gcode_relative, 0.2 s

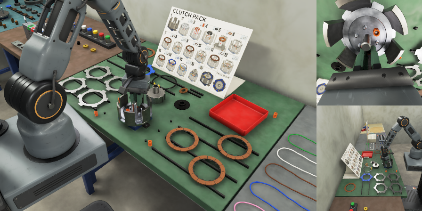R 410 64 65, -11 -9 -99, -61 79 0, 12. Base. Camera -58 -631 703, 50 60 -62, 77 -64 -1

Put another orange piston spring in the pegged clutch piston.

G91 G1 X0.0 Y-0.1 Z-3.3 A0.0 B0.0 C0.0 S21.8
